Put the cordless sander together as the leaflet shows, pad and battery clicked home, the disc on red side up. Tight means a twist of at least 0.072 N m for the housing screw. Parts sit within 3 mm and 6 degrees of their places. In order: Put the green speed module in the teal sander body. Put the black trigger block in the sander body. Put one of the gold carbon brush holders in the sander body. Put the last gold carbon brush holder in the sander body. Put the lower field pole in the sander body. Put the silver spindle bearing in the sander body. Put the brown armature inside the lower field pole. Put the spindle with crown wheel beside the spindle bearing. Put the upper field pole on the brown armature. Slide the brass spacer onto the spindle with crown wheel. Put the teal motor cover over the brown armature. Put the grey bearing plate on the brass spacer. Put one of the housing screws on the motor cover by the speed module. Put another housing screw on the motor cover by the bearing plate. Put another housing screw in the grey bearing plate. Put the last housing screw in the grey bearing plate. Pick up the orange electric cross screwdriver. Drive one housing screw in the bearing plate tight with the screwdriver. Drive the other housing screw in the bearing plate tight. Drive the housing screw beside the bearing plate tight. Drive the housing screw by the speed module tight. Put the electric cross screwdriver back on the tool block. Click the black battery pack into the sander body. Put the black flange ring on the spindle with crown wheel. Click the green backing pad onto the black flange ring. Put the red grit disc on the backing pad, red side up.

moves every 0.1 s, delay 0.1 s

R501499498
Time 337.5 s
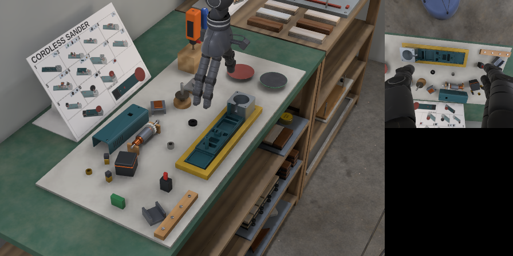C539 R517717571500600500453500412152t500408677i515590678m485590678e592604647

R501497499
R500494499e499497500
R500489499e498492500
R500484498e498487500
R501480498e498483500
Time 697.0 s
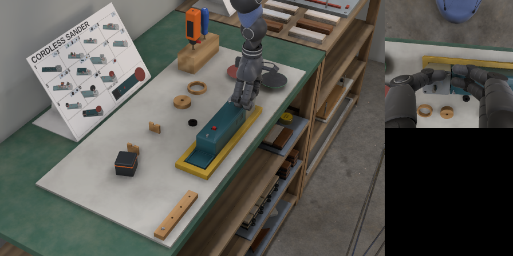C539 R543760608500600499452499412011t500483659i515516660m485516660e584627696

R501496499501500500500
hold
hold
R494499487500495500500
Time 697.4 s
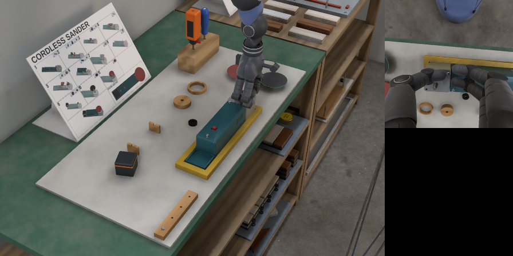C539 R543758608500600500452500412011t500483659i515516660m485516660e583627696

R487499474500489500500t500502499i500498499m500498499e476501485
R479499460500481500500t500500499i500499500m500499500e461500473
R474499452500475500500t500501500e454501464
R471498448500471500500e453501460
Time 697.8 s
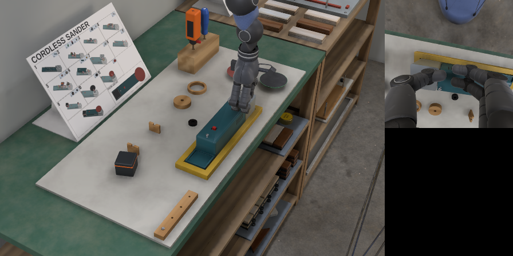C539 R537758596500600500470500405009t500483658i515515660m485515660e568627685

R471498447500468501500e454499457
R472498448500465501500
R474498450500464501500
R474498452500464500500
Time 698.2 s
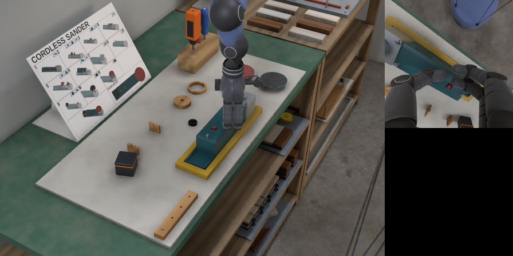C539 R526759578500600500510500400009t500484658i515515660m485515660e553627671

R475499454500466500500e468497457
R475499454500465501500e470494457
R476498454500465501500e473493458
R476498455500465500500e475494457
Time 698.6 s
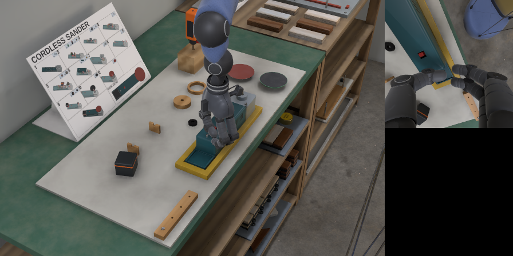C539 R514759556500600500562500422009t500484658i515515660m485515660e536624647

R476498455500464500500e476493454
R476499455500465501500
R475498453500464501500
R474498452500465501500
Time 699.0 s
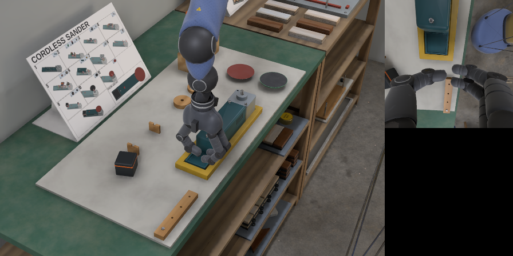C539 R505758540501600500590500456009t500484658i515515660m485515660e528622632

R473498451500464501500e483492448
R473499451500465500500
R472499448499466500500
R472502448499469501500e489496442
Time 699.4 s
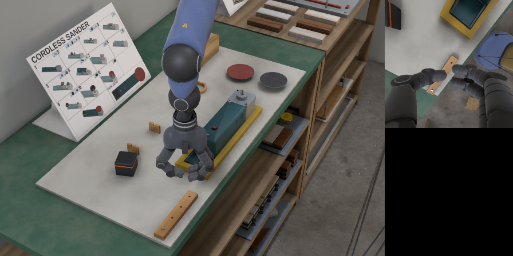C539 R492758517501600500599499512009t500484658i515515660m485515660e519618604

R472507449500472501500
R476521457500478501500
R483534467500484501500
R491535482499491502500
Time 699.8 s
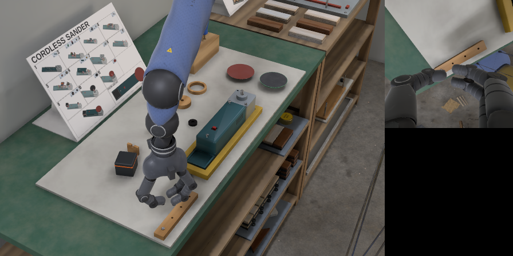C539 R482763500501600500589499545009t500484658i515515660m485515660e517619585

R497526493
R501514501
R501504501500500501500
hold
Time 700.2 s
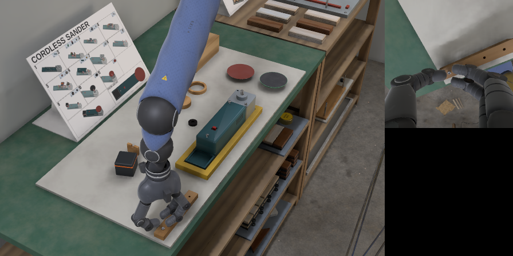C539 R479774495500600500585500552009t500484658i515515660m485515660e517627577

hold
hold
hold
R501499500
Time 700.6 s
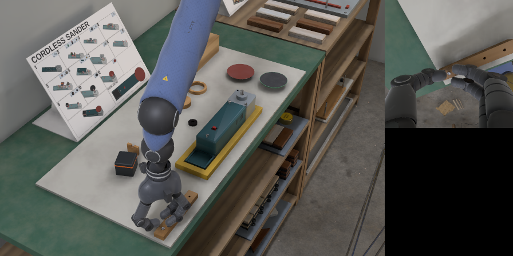C539 R479774495500600500585500552009t500484658i515515660m485515660e517627577

R501499501
hold
hold
hold
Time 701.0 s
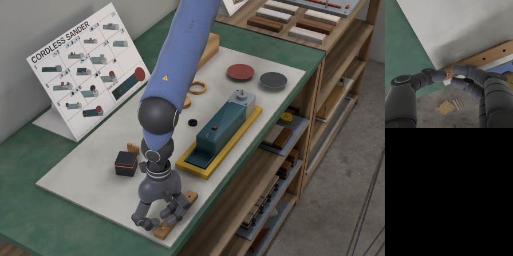C539 R479774495500600500585500552009t500484658i515515660m485515660e517627578

R501504499
R501508499
R501508499
R501504499
hold
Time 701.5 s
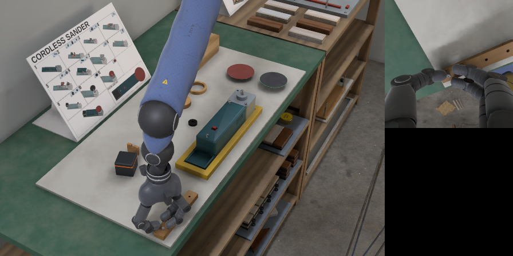C539 R480777495500600500585500552009t500484658i515515660m485515660e518629577

R501500500
hold
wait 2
Rt500504500i500495500m500495500
hold
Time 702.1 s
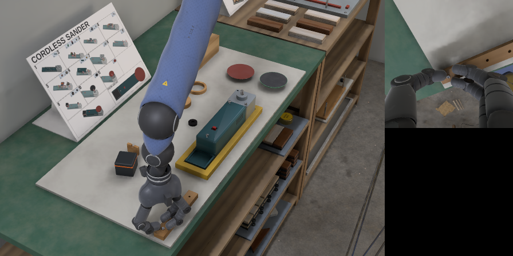C539 R480778495500600500585500552008t500484658i515515660m485515660e518630577

Rt500504500i500495500m500495500
Rt500504500i500495500m500495500
Rt500499500i500499500m500499500
Rt500501498i500500499m500498498
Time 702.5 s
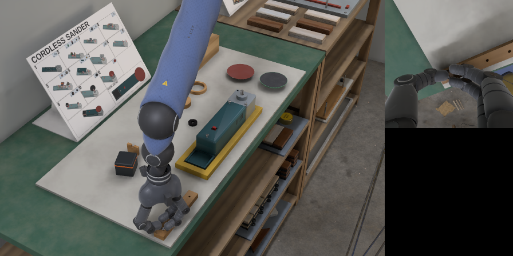C539 R480778495500600500585500552000t500488659i515509660m485511661e518630577

Ri500500499
Rt500503498i500499499m500497498
hold
R501498499t500502500m500497499
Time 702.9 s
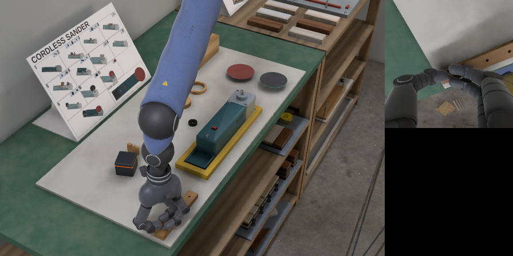C539 R480778495500600500585500552000t500488658i515509659m485511660e518630577

R501497499
R501496499
R501495499
R501495499
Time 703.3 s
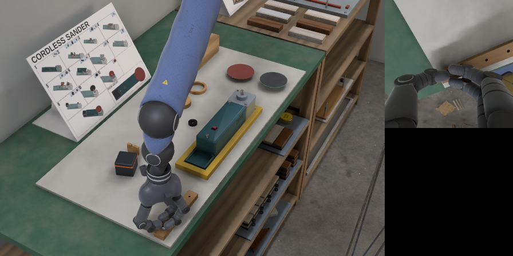C539 R480777495500600500585500552000t500489658i515508659m485510660e518629577

hold
hold
hold
hold
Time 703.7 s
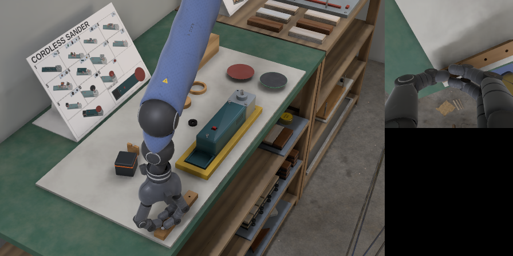C539 R480776495500600500585500552000t500490658i515508659m485508659e518629577

Rt500497500i500503501m500502500
Rt500495501i500506501m500505501
Rt500494501i500506501m500506501
hold
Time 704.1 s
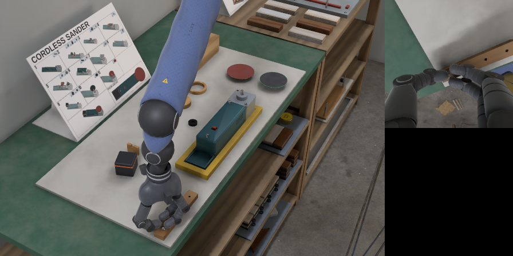C539 R480776495500600500585500552004t500485659i515513660m485512660e518629577

Ri500502500
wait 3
R501498498500501499500
hold
hold
